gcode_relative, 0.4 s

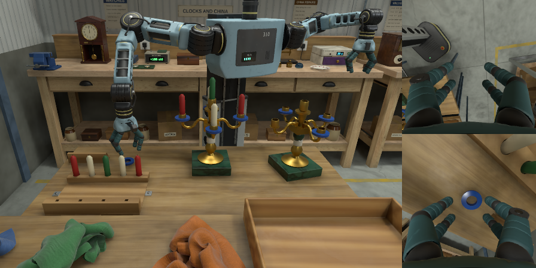R 97 -559 67, 0 0 -100, 17 -99 0, 54, tips 18 -35 131, 19 35 131, -19 35 131, -19 -35 131. L 260 471 312, 0 0 -100, 57 82 0, 52, tips 19 34 131, 19 -34 131, -19 -34 131, -19 34 131. Base. Camera 1092 -750 574, -81 41 -42, 45 89 1

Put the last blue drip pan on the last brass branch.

T1 G91 G1 X-2.2 Y-1.9 Z-8.2 A0.0 B0.0 C0.0 S54.7
T2 G91 G1 X0.0 Y0.0 Z0.0 A0.0 B0.0 C0.0 S52.1
